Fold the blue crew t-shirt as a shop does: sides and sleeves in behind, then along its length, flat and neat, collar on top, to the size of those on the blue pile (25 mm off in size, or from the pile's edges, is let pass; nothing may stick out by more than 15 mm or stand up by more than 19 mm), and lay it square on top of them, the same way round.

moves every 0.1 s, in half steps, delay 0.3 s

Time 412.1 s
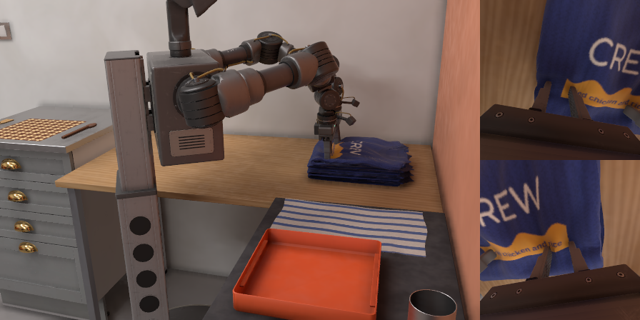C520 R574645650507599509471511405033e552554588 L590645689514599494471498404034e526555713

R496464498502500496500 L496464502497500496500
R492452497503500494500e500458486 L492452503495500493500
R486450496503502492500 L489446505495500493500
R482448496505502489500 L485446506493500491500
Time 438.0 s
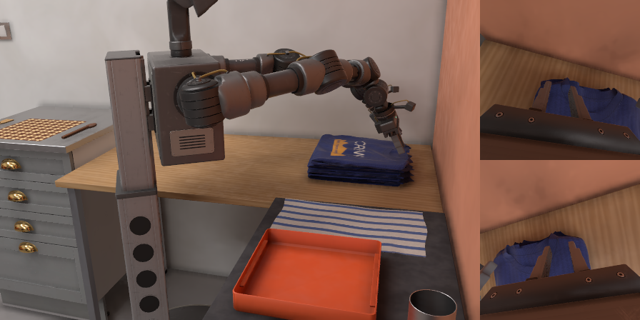C520 R630633626545589502471516406033e557559582 L644633672560577479471496404034e539568686

R463476506502500500500 L464476514501500508500
R457476509502500500500 L460476515499500508500
R455476509504500500500 L458476517499500508500
R453480508 L455478519499502508500
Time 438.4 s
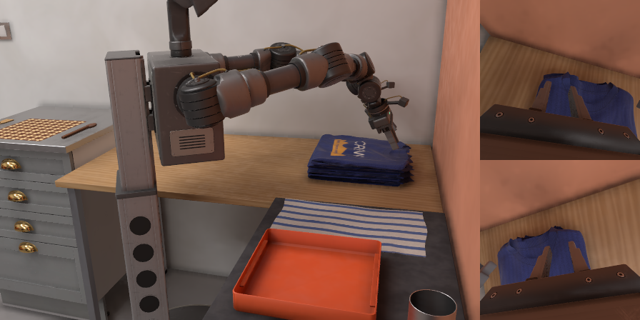C520 R624629627545589502471517406033e559553577 L638628674558579478471495404034e536563693

R453484508502500500500 L456480517499502508500
R453486508502500498500 L456484517497500508500
R451486508e497476490 L456484517497500506500
R451486508502500500500 L454486517497502506500
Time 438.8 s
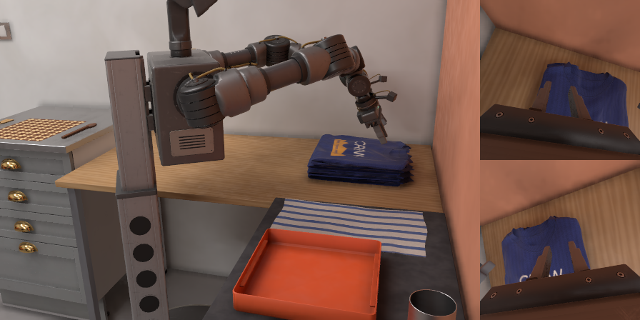C520 R615624628546589504471519406033e560548572 L629624678553582478471493405034e532557702

R450486510502500498500 L452486516499502506500
R448488510502500498500 L451486518497500506500
R449488508502500498500e492476501 L452488516497500506500
R451490508e485466506 L454490517497500506500
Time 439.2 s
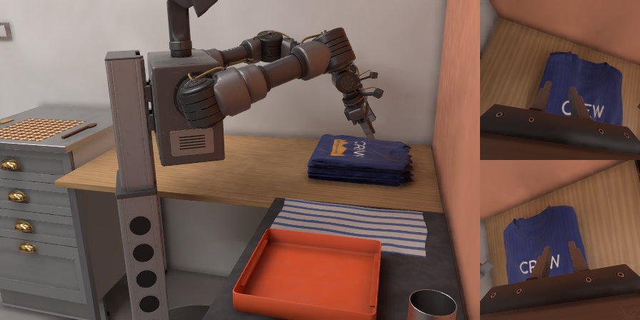C520 R605621630546588506472521407033e560543570 L620621681550584476471490405034e526553712

R453492508502500500500e487472508 L454492517497502506500
R459494507e491484509 L460494515
R467496506e489482509 L469496510498500504500
R475500503500500498500e487480510 L477498507
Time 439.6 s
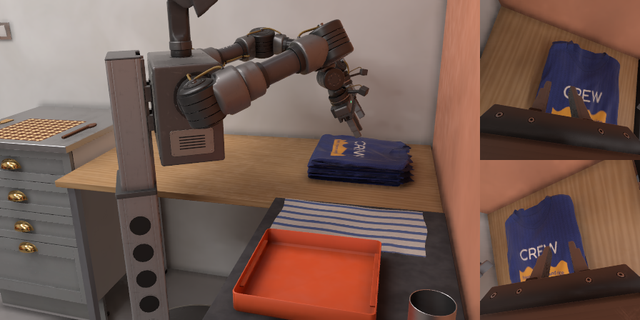C520 R593619632548587508472523407033e557537571 L609618685546585475471488405034e518550722

R482500502e489484509 L483498506
Re494490503 L490498503
R496500500 L496500500
hold
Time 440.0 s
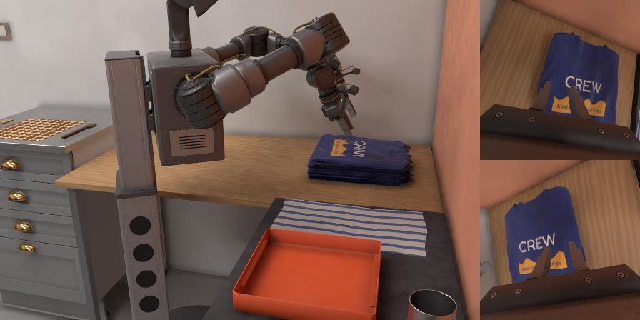C520 R588618633549587508472524407033e555533573 L604618687545586474471486405034e514549726

hold
hold
hold
R494498501502500500500 L492498501
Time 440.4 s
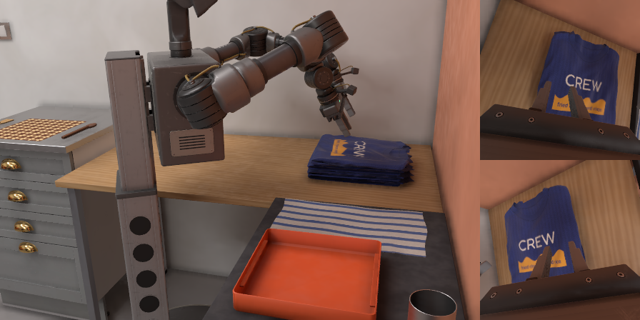C520 R587618633549587508472524407033e555533573 L603618687545586474471486405034e514549726

R485496504 L485496504500500502500
R475494505502500500500 L475494507
R465492508504500500500 L467494508502502502500
R457490509506500501500 L458492513
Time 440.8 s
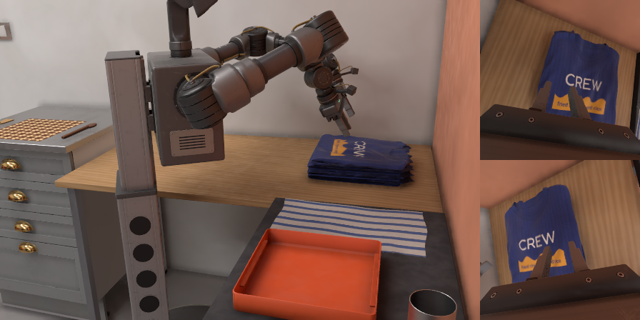C520 R586618634548587509472525407033e555533573 L602617688544586474472486405034e514549727

R452490510506500501500 L454490515502500502500
R450492510504500500500 L450490514500500502500
R448492514506498501500e482476512 L448494514500500504500
R448494512506498503500e474466515 L448496514
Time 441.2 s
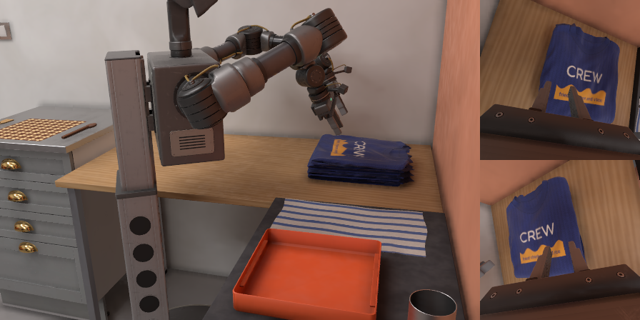C520 R579617635548587511472527408033e554531573 L595616690543587475471487405034e509548731

R448494512506500503500e478474515 L450496514
R448496510506500503500e484486514 L450496514500502502500
R448496512506498503500 L450496514
R448496512506498503500 L450498514500500504500
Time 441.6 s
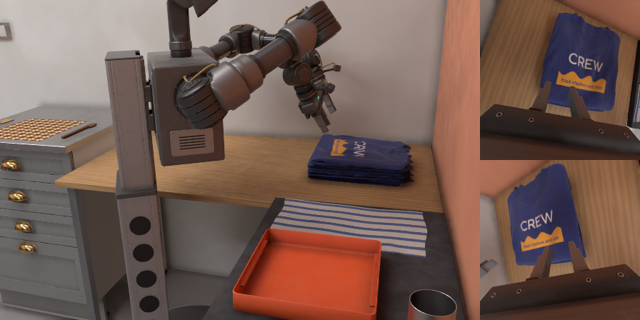C520 R568615638547587515472531409033e550527576 L584615693542587475472486405034e501547737

R450496510506498503500 L452496514e461492520
R455498509506498501500 L456498513
R461498509506498501500 L461498509
R471498507504500502500 L471500507498500502500
